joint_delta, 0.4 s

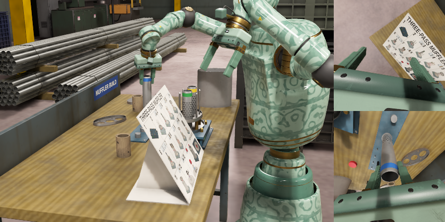R joints 129 30 -121 90 -109 102 -82, 563 -231 219, 5 -25 -97, 98 21 0, 39. L joints 105 83 -51 118 -146 136 -4, 443 449 388, 50 16 -85, 30 -95 0, 110. Torso joints 248. Base. Camera 768 1585 602, -15 -95 -28, -99 16 -1

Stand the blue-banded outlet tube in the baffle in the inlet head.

R516495499496504514489494 L500501500501501499500500 B500500500
